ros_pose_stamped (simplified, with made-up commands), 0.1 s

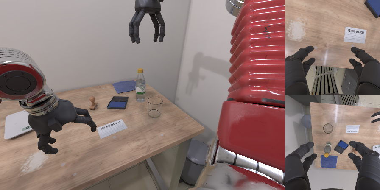R 437 -483 381, 0 0 -100, 33 95 0, 94, tips 18 -57 147, 18 53 147, -18 53 147, -18 -54 147. L 455 -128 118, 20 -23 -95, -26 -95 17, 99, tips 18 57 147, 18 -58 147, -18 -58 147, -18 58 147. Camera 116 -70 405, 56 -67 -48, -77 -64 0
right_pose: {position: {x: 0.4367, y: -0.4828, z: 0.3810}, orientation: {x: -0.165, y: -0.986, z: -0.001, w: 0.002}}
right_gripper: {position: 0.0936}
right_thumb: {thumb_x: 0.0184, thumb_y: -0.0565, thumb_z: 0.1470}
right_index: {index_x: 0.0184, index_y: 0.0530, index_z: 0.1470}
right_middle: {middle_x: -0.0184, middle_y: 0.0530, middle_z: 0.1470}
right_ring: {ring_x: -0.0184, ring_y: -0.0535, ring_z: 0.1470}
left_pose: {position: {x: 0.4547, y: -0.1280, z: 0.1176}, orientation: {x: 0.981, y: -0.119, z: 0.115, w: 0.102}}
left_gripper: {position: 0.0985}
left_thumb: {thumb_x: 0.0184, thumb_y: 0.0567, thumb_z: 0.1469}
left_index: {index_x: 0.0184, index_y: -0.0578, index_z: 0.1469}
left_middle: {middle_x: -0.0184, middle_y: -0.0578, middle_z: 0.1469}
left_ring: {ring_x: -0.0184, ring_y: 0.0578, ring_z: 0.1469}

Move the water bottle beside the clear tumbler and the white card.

right_pose: {position: {x: 0.4533, y: -0.4999, z: 0.3656}, orientation: {x: -0.234, y: -0.972, z: 0.002, w: -0.001}}
right_gripper: {position: 0.0776}
right_thumb: {thumb_x: 0.0184, thumb_y: -0.0496, thumb_z: 0.1470}
right_index: {index_x: 0.0184, index_y: 0.0420, index_z: 0.1470}
right_middle: {middle_x: -0.0184, middle_y: 0.0420, middle_z: 0.1470}
right_ring: {ring_x: -0.0184, ring_y: -0.0425, ring_z: 0.1470}
left_pose: {position: {x: 0.4511, y: -0.1496, z: 0.1188}, orientation: {x: 0.960, y: -0.169, z: 0.165, w: 0.149}}
left_gripper: {position: 0.0999}
left_thumb: {thumb_x: 0.0184, thumb_y: 0.0607, thumb_z: 0.1469}
left_index: {index_x: 0.0184, index_y: -0.0568, index_z: 0.1469}
left_middle: {middle_x: -0.0184, middle_y: -0.0568, middle_z: 0.1469}
left_ring: {ring_x: -0.0184, ring_y: 0.0568, ring_z: 0.1469}
